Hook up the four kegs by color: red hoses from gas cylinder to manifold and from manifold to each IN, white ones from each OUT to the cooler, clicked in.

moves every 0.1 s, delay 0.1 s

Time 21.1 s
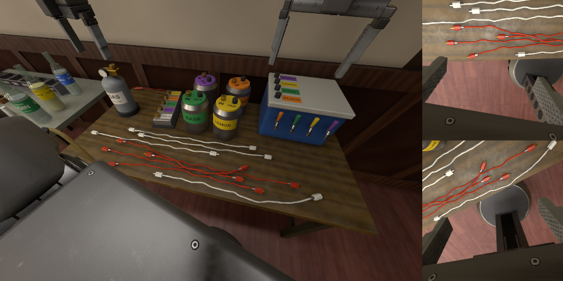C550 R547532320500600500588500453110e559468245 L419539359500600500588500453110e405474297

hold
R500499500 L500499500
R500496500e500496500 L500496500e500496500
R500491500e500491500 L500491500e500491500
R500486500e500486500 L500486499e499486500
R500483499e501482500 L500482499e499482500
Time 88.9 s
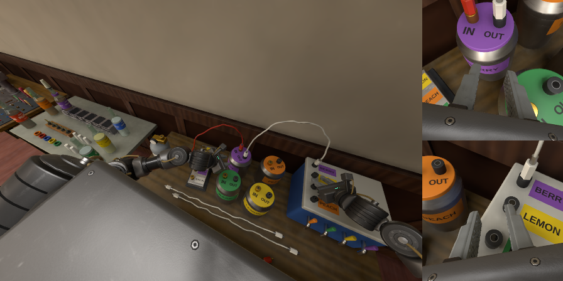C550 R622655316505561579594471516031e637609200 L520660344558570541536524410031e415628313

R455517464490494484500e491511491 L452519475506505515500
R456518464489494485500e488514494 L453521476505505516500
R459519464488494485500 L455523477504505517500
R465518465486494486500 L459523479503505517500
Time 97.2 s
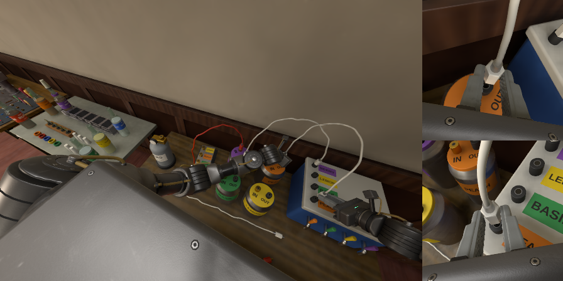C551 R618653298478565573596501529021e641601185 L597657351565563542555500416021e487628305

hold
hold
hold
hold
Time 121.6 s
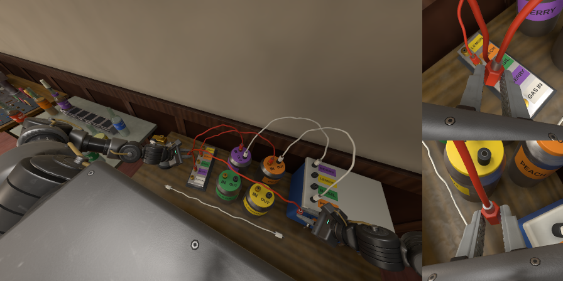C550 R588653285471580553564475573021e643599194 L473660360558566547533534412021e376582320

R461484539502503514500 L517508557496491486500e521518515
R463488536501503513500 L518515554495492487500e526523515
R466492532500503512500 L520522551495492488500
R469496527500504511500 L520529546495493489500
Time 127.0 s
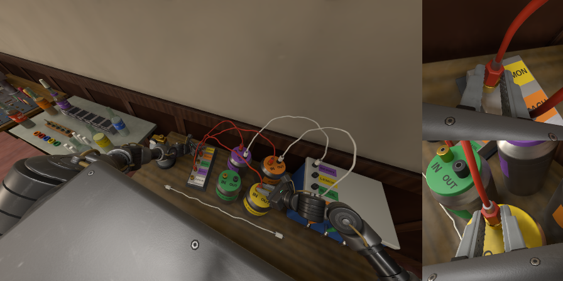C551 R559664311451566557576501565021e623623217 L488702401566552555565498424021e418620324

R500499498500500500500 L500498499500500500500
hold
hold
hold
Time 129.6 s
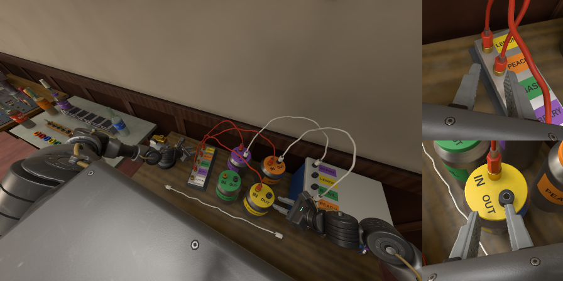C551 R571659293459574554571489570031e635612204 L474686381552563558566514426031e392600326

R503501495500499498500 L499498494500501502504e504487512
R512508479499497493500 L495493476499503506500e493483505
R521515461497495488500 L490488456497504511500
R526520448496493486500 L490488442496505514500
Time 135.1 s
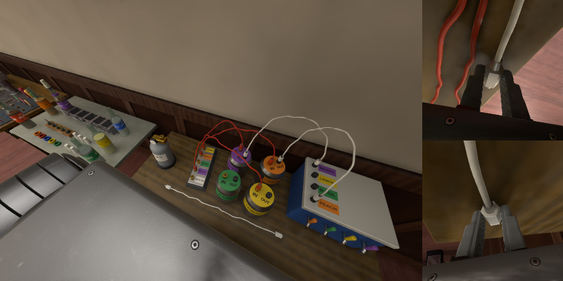C550 R630719201561579504498497600021e617617162 L475719257464593510479502402021e424644272

R499468523512504515500 L530457523503494481500
R498465526512504516500 L533457526503494481500
R496464529512504517500 L536459528502494481500
R496464531512505517500 L539460530503494481500
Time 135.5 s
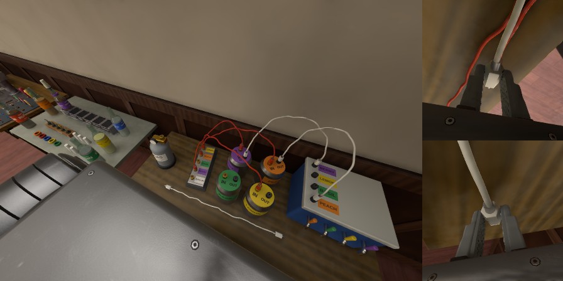C550 R630708210546588514505482598021e628602157 L486703266486598511488510401021e420642281

R495464534512505518500 L539462530503494481500
R495463537511505518500 L540464531503494481500
R496462540510505518500 L540466531503494481500
R496461541509506518500 L540467531503493481500
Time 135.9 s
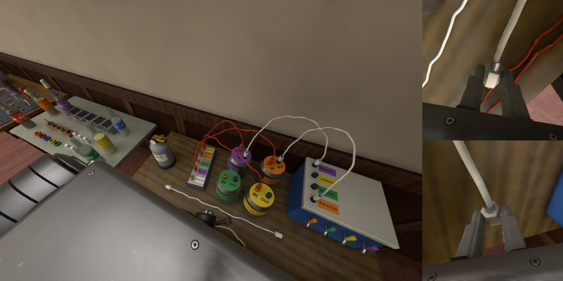C550 R628693223526593526516469594021e638587159 L502688277510598515499515401021e421641288

R496460544508506519500 L539467532504494481500
R496460545508506519500 L537468531503494482500
R497459547507506518500 L536469531503494482500
R497460547507506517500 L533470529503494483500
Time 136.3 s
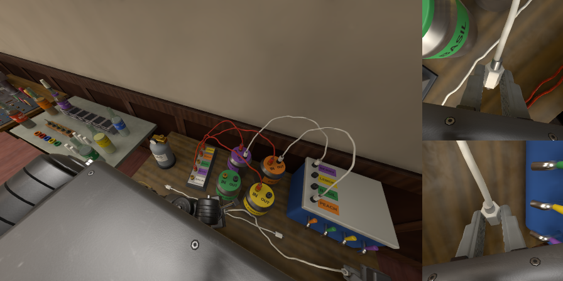C550 R627678239506593536532464588021e644578164 L517675290533592521512518402021e425640294

R498460548506506517500 L531471529503495483500
R498462549506506517500 L528472529503495483500e505493520
R498463550505506517500e506508523 L524474526502495484500e503490525
R498464550505505516500 L522473528503495484500e504481543
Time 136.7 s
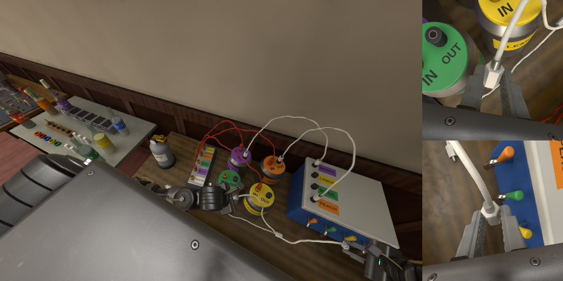C550 R626662258488589544547466581021e646579170 L530663300551582527523517404021e428639298

R499467550505505515500 L518476523501496485500e504480540
R499469549504505515500 L514476526502495485500e501483531
R500471551504506516500 L509479522501496485500e494491511
R500473553503506517500 L504481522502495485500e488495502
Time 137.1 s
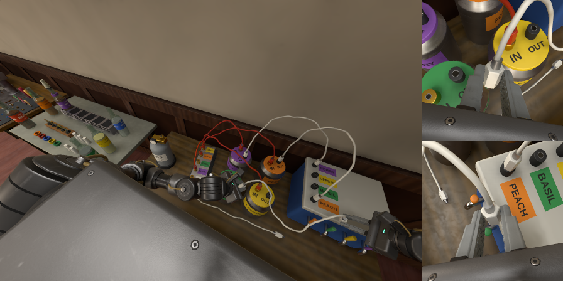C551 R626649277473582551559473576021e648583181 L537653311564569533533513406021e429632313

R500480555503507517500 L499485523502495484500e481495500
R500487558503507517500 L494492523501495484500e475495497
R499506554502507517500 L490506522500495485500
R497523546501507516500 L488519518500496486500
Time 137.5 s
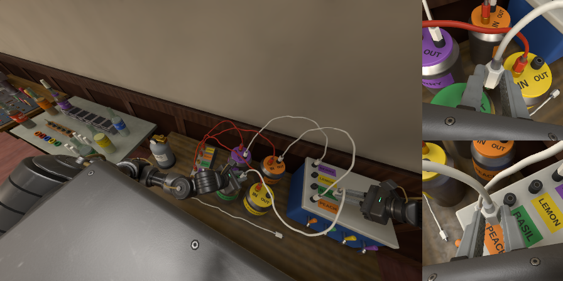C550 R626641299460572557571485569021e648591199 L538647320575554538541507409021e423630314

R497531529500505512500 L490524511500497490500
R498528514500503507500 L493522505500498494500
R500518504500502502500 L497514501
hold
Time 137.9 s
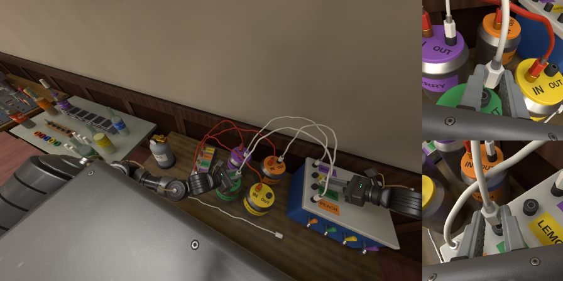C551 R625650312451563560577498564021e643599211 L534655325580543542546501411021e415629310

hold
hold
hold
hold
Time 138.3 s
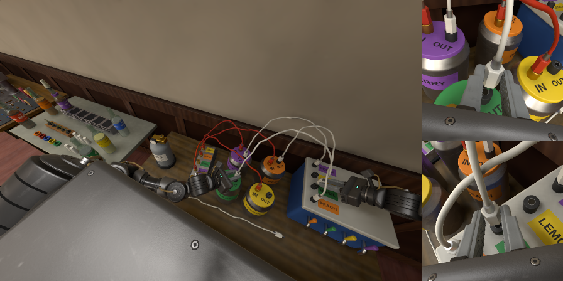C550 R625652313452563561577498563021e642600212 L534657325580543542546501411021e414630310

R501505500500500501500 L499505500501500497500
R501510500 L498510501502500495500
R500513500501500501500 L498513501
R500512500 L499512501
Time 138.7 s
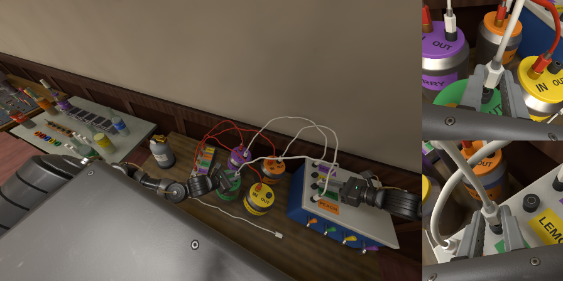C550 R625654313451563561577499563021e642601212 L533659325582539542546500411021e413630308

R500514500500501500500 L499513500
R501515500 L500515500
R500518499498500499500 L499517500499500502500
R500519500496500497500 L499518500498500504500
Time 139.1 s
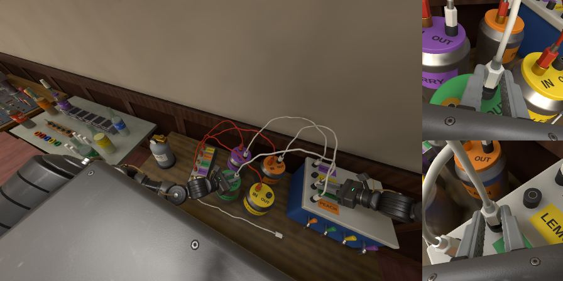C550 R626659313451562562578499563021e641603213 L533663326582537543546500411021e414631307

R500519500 L499516500
hold
hold
R500507500498500500500 L499507500499500503500
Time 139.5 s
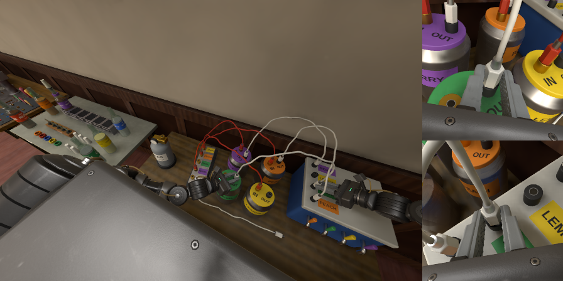C550 R626660314452563561578498563021e641604215 L534665327583537543546500411021e415631308

R500501500499500501500 L500501500499500502500
R500498500 L500498500e499498503
R500497500500500500500 L500497500500500501500e500497505
Le500497504
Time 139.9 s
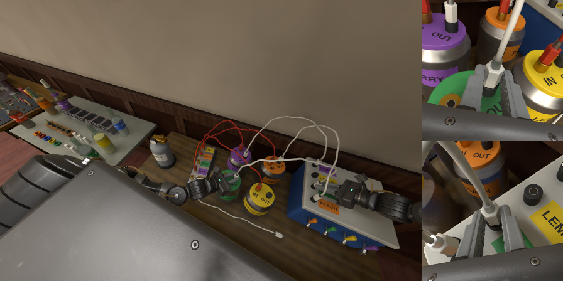C551 R625660313452563561578499563021e641603213 L533664325582538543546500411021e413631306

hold
hold
hold
R499499499500500500500 L499499499500500500500
hold
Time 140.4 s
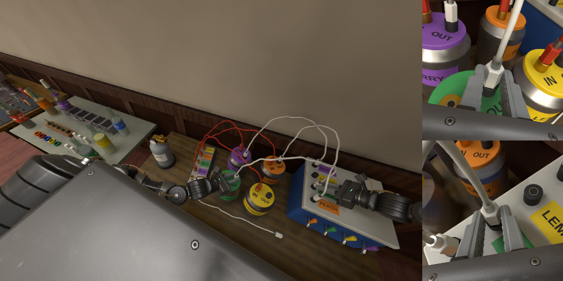C551 R625660313452563561578499563021e640603212 L533664325582539543546500411021e413631307

hold
hold
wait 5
R499499499500500500510 L499499499500500500510
hold
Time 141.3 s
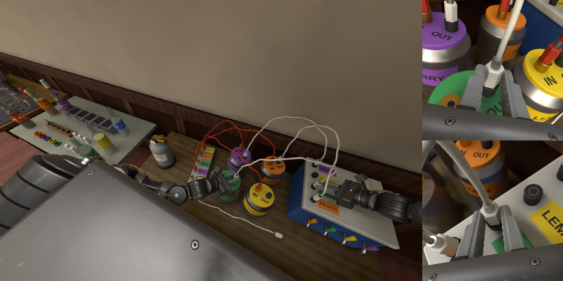C551 R625660313452563561578499563021e640603212 L533665325582539543546500411021e414631307

hold
L499501500
R503496497500500499500 L495498498
R509489491501500497500 L487493494501500502500
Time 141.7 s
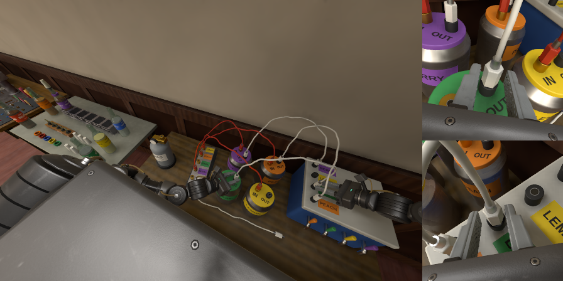C550 R625660313452563561578499563031e641603213 L533664325582539543546500411031e414631308

R512482480501499494500 L478489489501501507500
R512481466501499489500 L472488487502501513500
R506485457500498485500 L473491490502501517500
R497494454500498483500 L480497496503501519500
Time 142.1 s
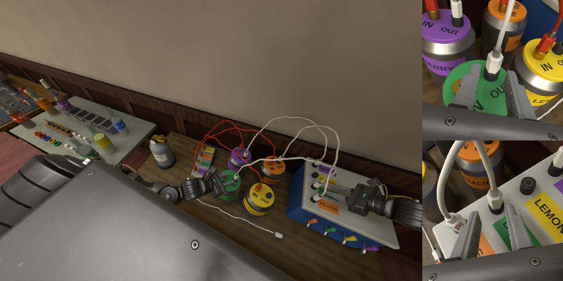C551 R629653303458567561577490563031e644599204 L524660321577548542545507411031e408628306

R489503456499498484529 L488501502503501520500
R484510458499498484500 L492504506503502520500
R480513460499497484500 L492505507502502520500
R478516461499497484500 L490506508501502520500e516500512
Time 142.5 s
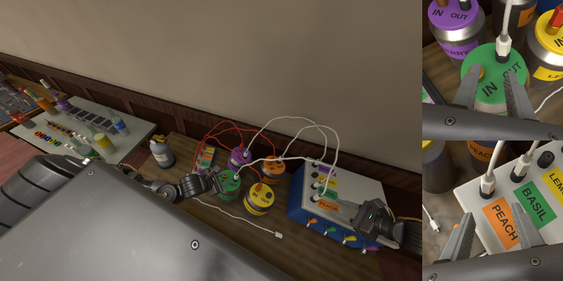C550 R625655286473576559570473566054e645593186 L519661322563565543539522410031e409629307

R476519461498497484500 L488505508501502520500e514502507
R475522462497497484500 L486505509501503520500e509512484
R475524465497497484500 L481506509501503520500e506522463
R475527468496497485500 L475507508500503520500e505518466
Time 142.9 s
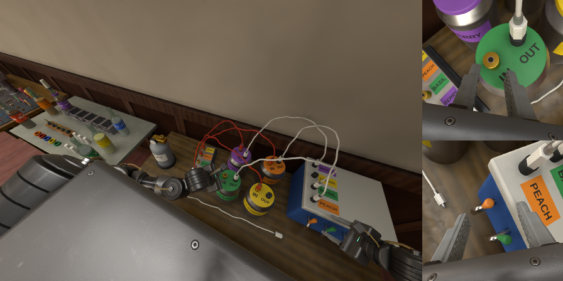C551 R616663271489582556560461570060e643590174 L514663325545579543528533410031e414631307

R476530472495498485500 L470509507499503520500
R476531476494498485500 L466512507499504520500
R477531481493498486500 L461516507498504520500
R478530485493498486500 L458517506498504519500
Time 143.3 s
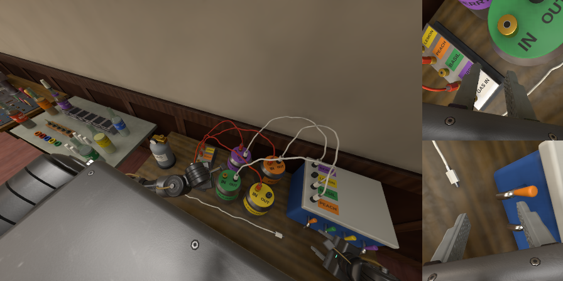C550 R607673261502586551550455574060e637598170 L504666327527588540516537409031e415636298

R480528489492498486500 L456518504497504519500
R481526492490498487500 L454521502496505519500
R484523497488498488500 L454521502496505519500
R485522501487499488500 L452523503496505519500
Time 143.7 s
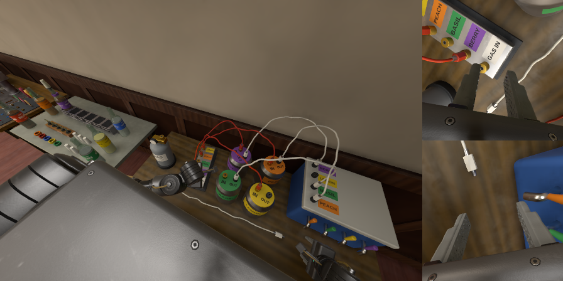C550 R598685256518590540539456581060e626613169 L485674329503594535498535406031e410634296

R486521505487499489500 L451524505496505519500
R488519507486499489500 L451526504495505519500
R490518509485499489500e475530532 L451526504495506519500
R490518510485499490500 L451526504495506519500
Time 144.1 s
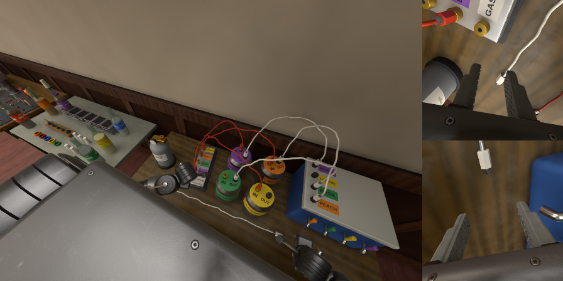C551 R593693258532592523531467589060e619624180 L465684330481594530483527405031e403632293

R492518511484499490500 L451528504495505519500
R494519513484500490500 L453531505494505518500
R495522514483501490500 L456536506494505518500
R496527514484501490500 L460540506495505518500
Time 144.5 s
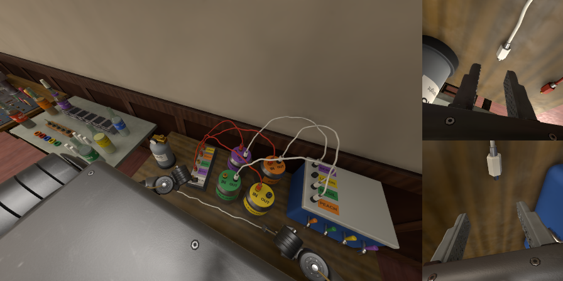C550 R590701263544590503527483595060e608635194 L446696333460588525471514405031e399630292

R497527512486501491500 L469538504497504516500
R498522508490500492500 L480530503498503511500
R499514504494500495500 L490518502499502506500
L496508500
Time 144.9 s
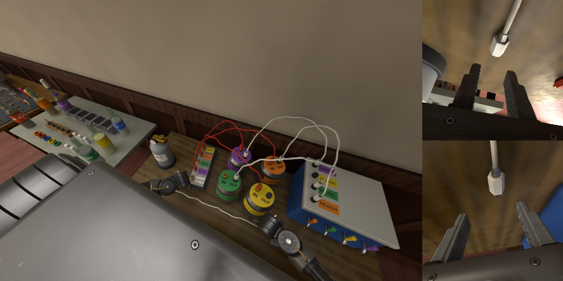C551 R589710266555583488526497596060e598640209 L435710334445580524464503407031e402631293

hold
L500499499500500500500
R500500500
R500501501
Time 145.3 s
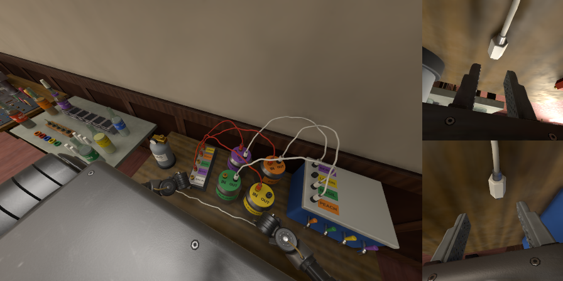C550 R589711267555582487527498596060e597640212 L434711334444579524464503407031e403632294

R500506501499499498500
R500511500498497496500
R500517500497496494500
R501521501497496494500
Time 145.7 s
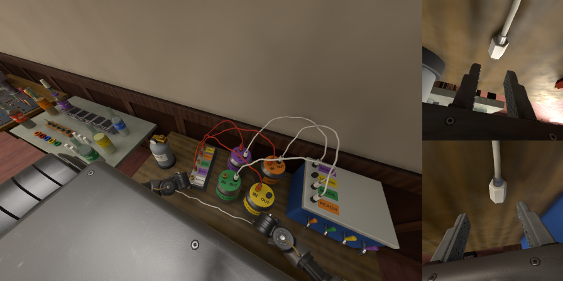C550 R589714267558580487524498597060e597640214 L434711334444579524464502407031e403632294

R501519501
R500514499499499499493
R497507495500501501500
R494502491500503502487
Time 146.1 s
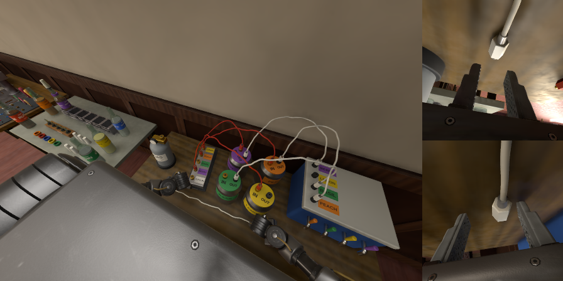C551 R589721267562577486522500598060e595640219 L434711334444579524464502407031e403632293

R493500489501504502500
R493499489501503502493
R493499488500503501500
R494499489500503501500
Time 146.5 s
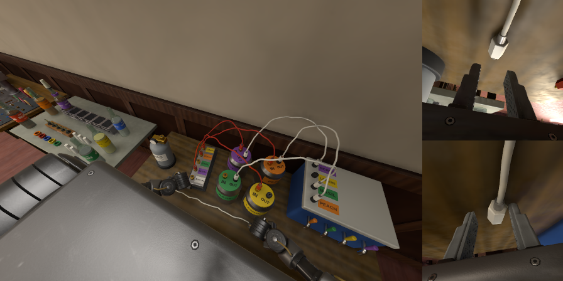C550 R587721263560579484526500597040e594641217 L434711334444579524464502407031e403632293

R496499493
R498500497500501501500
hold
hold
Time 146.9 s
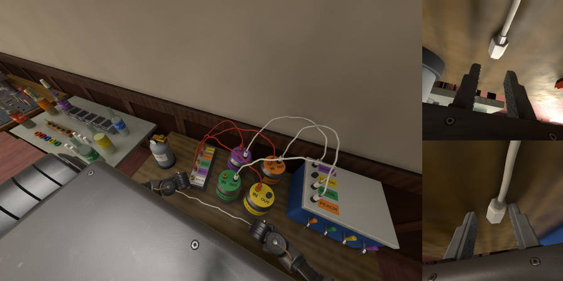C550 R585721260558579483529500596040e593641214 L434711334444579524464503407031e403632294

hold
hold
R501500501500504500500 L500507500500501502500
R501501503500509500500 L499515500500501503500
R500501503500512500500 L499521500500502504500
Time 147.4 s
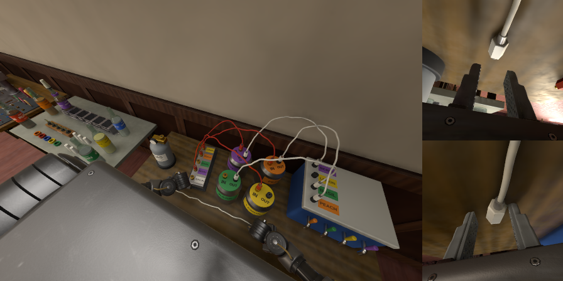C550 R585721261558579482530500595040e593641214 L434711334443579524463502407031e403632294

R500501503500511500500 L499521500500502504500
R500500501500508499500 L500518500
R500500500500505499500 L500512500500500502500
L500506500500500501500
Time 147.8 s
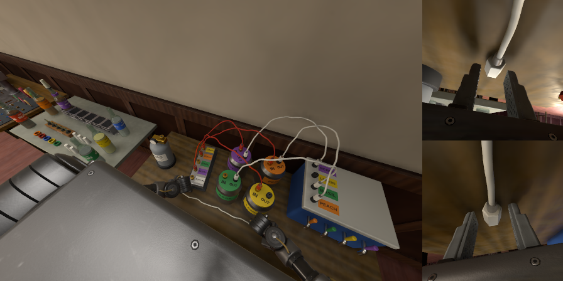C551 R586721261555579473543500590040e589643215 L434719334440576526461500408031e409634295

hold
hold
R500500500500500500460 L500500500500500500469
hold
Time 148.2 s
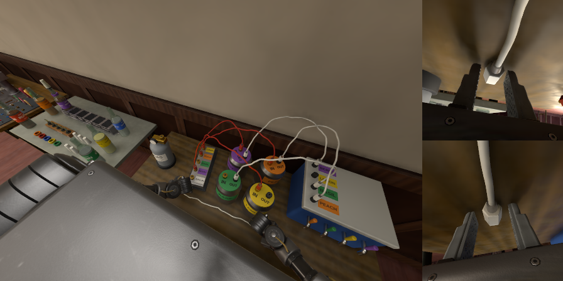C550 R585721261555579472545500589040e588643216 L434721334439575526461500408031e410635295

hold
hold
hold
hold
R501497499504500502500 L505492497501499497500
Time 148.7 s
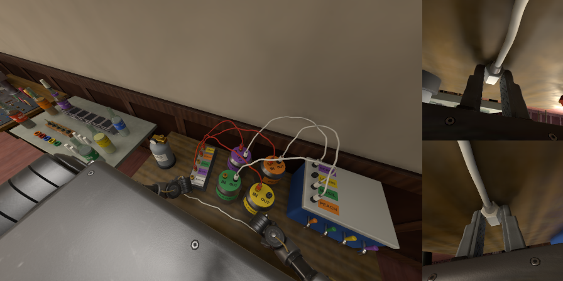C550 R586721261555579472545500589021e588643216 L434721334439575526461500408021e410635295

R503493497508499503500 L511483493502499493500
R505487494513498504500 L519472488504497489500
R506483492516497505500 L526467484505496487500
R508479491518497507500 L532466481505496485500
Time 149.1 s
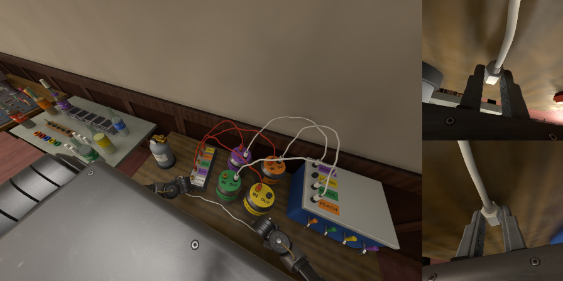C551 R587719260553583481544493589021e594641210 L438715332445579527463506407021e406633294

R510476490518497508500 L536467479504496483500
R512473491518498508500 L538471477503495483500
R513470492518498509500 L540473477503495482500
R515467494517498510500 L544476476503495482500e503498508
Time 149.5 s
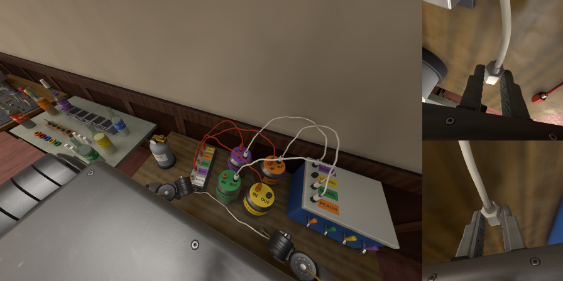C550 R590709257544589504543475587021e610633197 L451702324462588529471518406021e400630295

R517464496516498511500 L546476477502494481500e507500509
R519462499516498511500 L548477477501494481500
R520460501516499511500 L550477478500494481500
R520459504515499512500e525460468 L551477479500494482500
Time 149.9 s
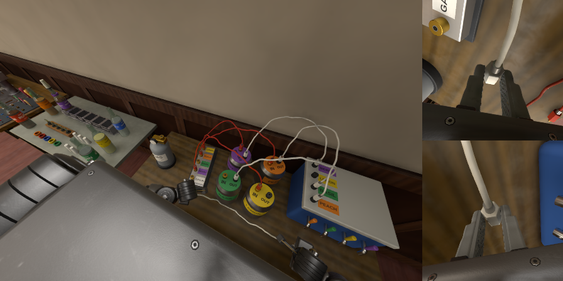C551 R596695255531591526545462581021e626619184 L469693315483594530485527405021e403630299

R521459508514499512500e525458475 L552475481500494482500
R521459511512499512500 L552474482499494483500
R521460515511499512500 L552473484499495484500
R522459519510500512500 L552473485499495485500
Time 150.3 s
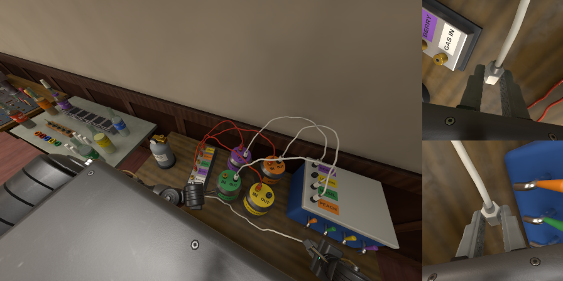C550 R604679258517588544551454573021e637603175 L489683307503596529499529404021e411632302

R522460523509500512500 L552472487499494485500
R522460527508500513500 L552472488498494485500e538508507
R523461531507500513500 L551472489499494486500e540506508
R524463536506500513500 L552472491499494486500e542505508
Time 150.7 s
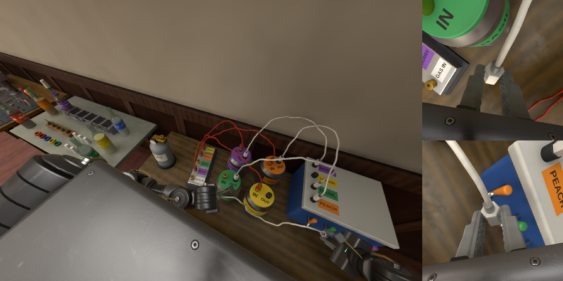C550 R613663266502584554558455567021e645587175 L510672302520594529513526404021e425636304

R524466540505500513500 L551473492499494486500e542503505
R524469543504501513500 L551474494499494486500e541501506
R523472544503501514500 L550475495499493486500e541498507
R521475547503501514500 L550476496499493486500e541495509
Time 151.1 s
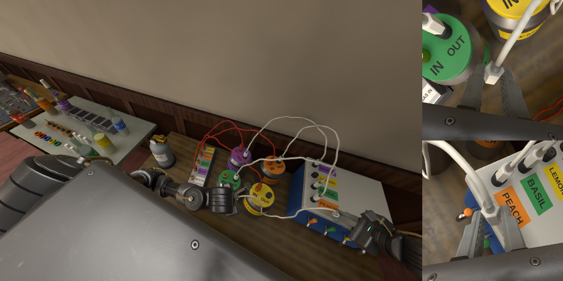C550 R623649281488579560566461564021e648582181 L530661298535589530525522406021e442637307

R520478548503501514500 L549478498499493486500e539492511
R518481551502501515500 L549479501499493486500e538488514
R515486552501501515500 L547482503499492486500e535485517
R509494554500500516500 L544486507499492485500
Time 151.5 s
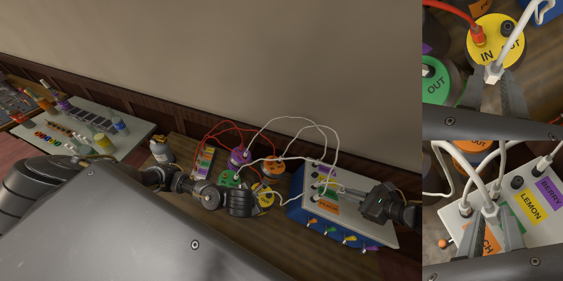C550 R631641300474573563574473562021e650585195 L550652297547582533538515409021e458634312

R504504555500501517500 L541493511500491484500
R500519548499501516500 L534506514499492485500
R498531539499501514500 L527518515499493488500
R497533525499501510500 L515523510499495492500
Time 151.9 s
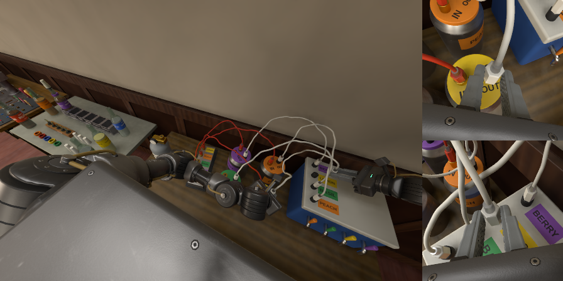C550 R633642321458565563578491562021e647591217 L566650301559571539551505414021e471624322

R498526512499502505500 L507519506500497495500
R500514503499501502500 L501511502
hold
hold
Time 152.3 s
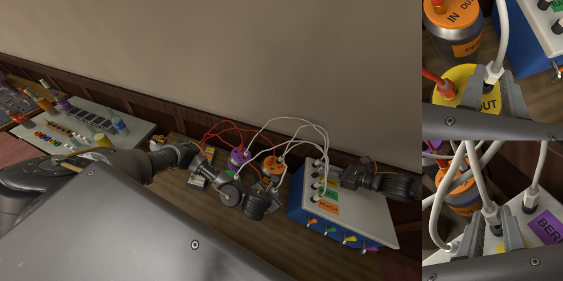C551 R632652328452561563579499561021e642595228 L571657304562566542556500417021e475617328

hold
R500500500
L500500500
R500501499 L500502500
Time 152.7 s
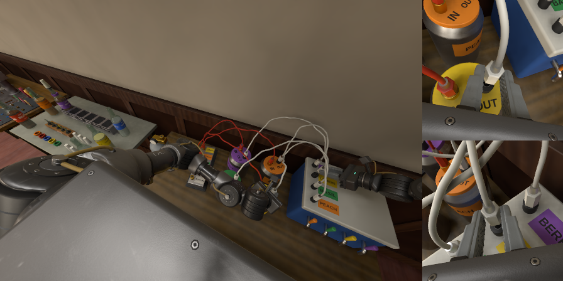C551 R633652328452562563579500561021e642595228 L571657304562566542555500417021e475617328

R500505499501500500500 L499506500500500499500
R500510500501501501500 L498510501
R500512500 L498512501501500499500
R501513500 L499513500
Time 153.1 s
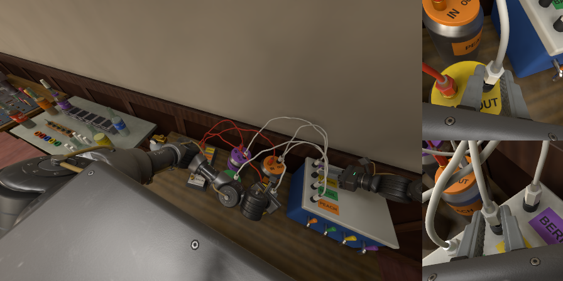C550 R633654328452561563579499561021e642596228 L570659304563566542555500417021e475616329

R500515500 L500514499500500500500
R499516500499499499500 L499515500499500501500
R500518499498500498500 L499516499499500502500
R500519499496500497500 L499515499498500503500
